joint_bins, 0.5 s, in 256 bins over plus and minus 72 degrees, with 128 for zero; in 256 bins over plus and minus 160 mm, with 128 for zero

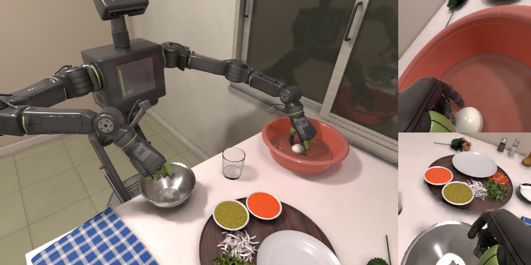R joints 105 61 -105 114 -98 50 -115, 488 -173 135, -11 41 -90, 99 3 -11, 35, tips 14 12 110, 15 82 112, 6 43 74, -10 40 66, -22 39 59. L joints 74 40 -69 50 77 -53 -13, 680 351 30, 2 8 -100, -95 33 1, 40, tips 15 -9 125, 15 -84 125, 6 -43 74, -10 -40 66, -22 -39 60. Torso joints 363. Camera 966 -476 665, -59 56 -58, 69 72 -1

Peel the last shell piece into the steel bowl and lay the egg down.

128 128 128 128 128 128 128 94 128 128 128 128 128 128 128 128 128 128 128 128 128 128 128 134 131 130 135 126 119 133 106 128 128 128 128 128 128 128 128 128 128 128 128 128 128 128 128
